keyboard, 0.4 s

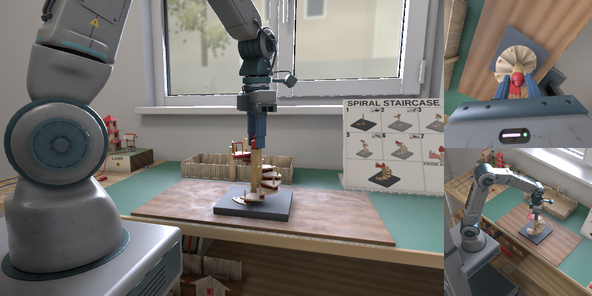R 82 103 691, 0 100 1, 32 0 -95, 33. Base. Camera 272, 0 17 99, 100 1 0

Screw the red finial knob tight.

> q1 x33
